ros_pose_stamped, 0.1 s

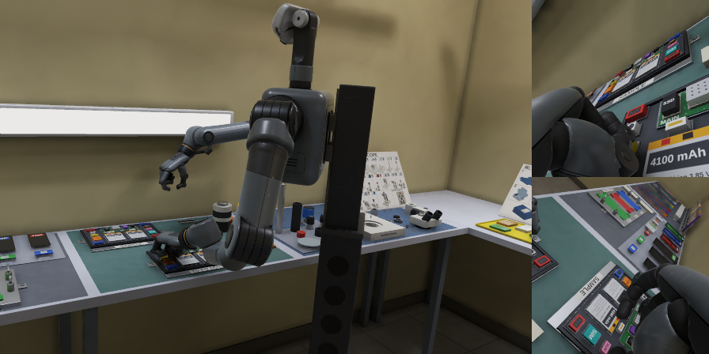R 515 -211 172, 0 0 -100, 59 81 0, 16, tips 17 24 107, 26 69 109, 6 44 74, -13 40 67. L 422 43 14, 37 -12 -92, -88 27 -39, 0, tips 36 -64 79, 21 -15 91, 6 -44 75, -13 -40 67. Base. Camera -150 1271 588, 21 -96 -21, -97 -23 8
right_pose: {position: {x: 0.5150, y: -0.2107, z: 0.1717}, orientation: {x: 0.311, y: 0.950, z: 0.000, w: 0.001}}
right_gripper: {position: 0.0162}
right_thumb: {thumb_x: 0.0174, thumb_y: 0.0237, thumb_z: 0.1074}
right_index: {index_x: 0.0260, index_y: 0.0690, index_z: 0.1093}
right_middle: {middle_x: 0.0056, middle_y: 0.0438, middle_z: 0.0744}
right_ring: {ring_x: -0.0131, ring_y: 0.0400, ring_z: 0.0667}
left_pose: {position: {x: 0.4222, y: 0.0431, z: 0.0138}, orientation: {x: -0.581, y: 0.790, z: -0.159, w: 0.117}}
left_gripper: {position: 0.0000}
left_thumb: {thumb_x: 0.0356, thumb_y: -0.0643, thumb_z: 0.0786}
left_index: {index_x: 0.0213, index_y: -0.0147, index_z: 0.0915}
left_middle: {middle_x: 0.0056, middle_y: -0.0438, middle_z: 0.0751}
left_ring: {ring_x: -0.0131, ring_y: -0.0400, ring_z: 0.0666}
base: {forward: 0.0000, left: 0.0000, turn_left: 0.000}

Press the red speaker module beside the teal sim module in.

right_pose: {position: {x: 0.5151, y: -0.2106, z: 0.1715}, orientation: {x: 0.311, y: 0.950, z: 0.000, w: 0.001}}
right_gripper: {position: 0.0166}
right_thumb: {thumb_x: 0.0175, thumb_y: 0.0234, thumb_z: 0.1074}
right_index: {index_x: 0.0266, index_y: 0.0690, index_z: 0.1092}
right_middle: {middle_x: 0.0056, middle_y: 0.0434, middle_z: 0.0740}
right_ring: {ring_x: -0.0132, ring_y: 0.0400, ring_z: 0.0668}
left_pose: {position: {x: 0.4216, y: 0.0438, z: 0.0357}, orientation: {x: -0.581, y: 0.789, z: -0.159, w: 0.117}}
left_thumb: {thumb_x: 0.0276, thumb_y: -0.0419, thumb_z: 0.0884}
left_index: {index_x: 0.0244, index_y: -0.0527, index_z: 0.1185}
left_middle: {middle_x: 0.0056, middle_y: -0.0441, middle_z: 0.0753}
left_ring: {ring_x: -0.0131, ring_y: -0.0400, ring_z: 0.0665}
